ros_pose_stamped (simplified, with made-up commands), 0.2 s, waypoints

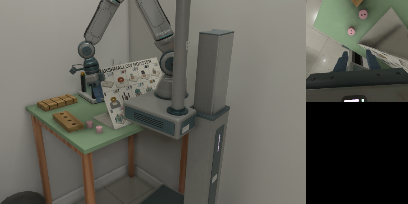R 277 255 166, -17 -13 -98, 60 -80 0, 45. Base. Camera -640 1029 617, 57 -73 -37, -78 -62 2
pose: {position: {x: 0.2766, y: 0.2551, z: 0.1659}, orientation: {x: 0.943, y: 0.315, z: -0.101, w: 0.035}}
gripper: {position: 0.0448}
base: {forward: 0.0000, left: 0.0000, turn_left: 0.000}

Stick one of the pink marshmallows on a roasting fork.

pose: {position: {x: 0.2726, y: 0.2715, z: 0.1128}, orientation: {x: 0.946, y: 0.306, z: -0.099, w: 0.030}}
